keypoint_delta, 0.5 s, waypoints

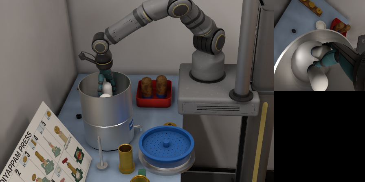R -177 839 1348, -27 85 -46, 43 53 73, 73, tips 12 27 105, 21 110 93, 4 115 97. Base. Camera 1780, -3 53 85, 100 5 0

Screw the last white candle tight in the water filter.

R459502499730494507552502502t500500500i500502498m501500499 B500500500
